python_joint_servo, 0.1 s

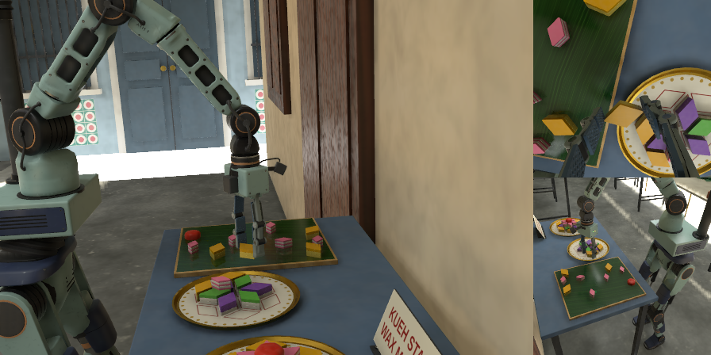R joints 29 38 24 110 -24 37 -22, 483 -81 77, -1 0 -100, 52 -86 -1, 61. Torso joints 428. Base. Camera 489 -1303 524, 3 97 -24, 100 -5 -5
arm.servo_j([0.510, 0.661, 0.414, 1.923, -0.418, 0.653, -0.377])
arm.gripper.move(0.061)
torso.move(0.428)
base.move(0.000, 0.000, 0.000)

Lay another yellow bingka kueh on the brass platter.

arm.servo_j([0.578, 0.714, 0.417, 1.829, -0.440, 0.695, -0.511])
